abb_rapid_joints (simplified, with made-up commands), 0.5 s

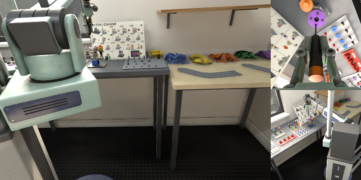R joints -67 107 79 79 0 -107 -50, 280 544 1085, 0 0 -100, -89 -45 0, 17. Torso joints 642. Base. Camera 68 -543 1161, 39 81 -44, 89 -45 -5
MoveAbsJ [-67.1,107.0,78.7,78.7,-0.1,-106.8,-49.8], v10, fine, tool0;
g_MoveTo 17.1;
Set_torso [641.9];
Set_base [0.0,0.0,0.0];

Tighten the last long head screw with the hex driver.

MoveAbsJ [-66.9,107.0,78.6,78.6,0.1,-106.8,-122.0], v10, fine, tool0;
g_MoveTo 0.0;
